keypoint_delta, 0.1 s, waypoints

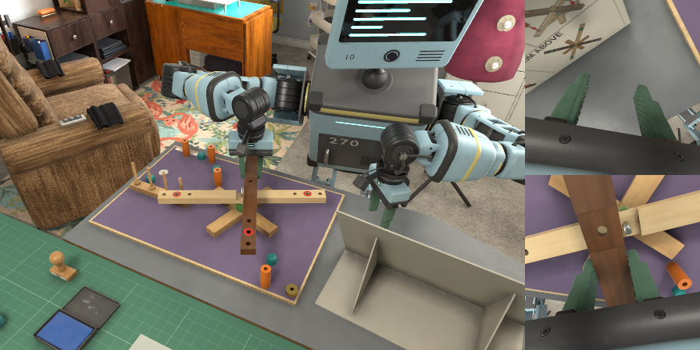R -24 660 839, -1 100 -1, -100 -1 0, 33. L 292 668 689, 0 100 1, -23 -1 97, 51. Base. Camera 798, 1 62 78, 100 -1 0

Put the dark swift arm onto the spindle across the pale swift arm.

R500502501469499500536500499 L499500502502501496502499496 B500500500
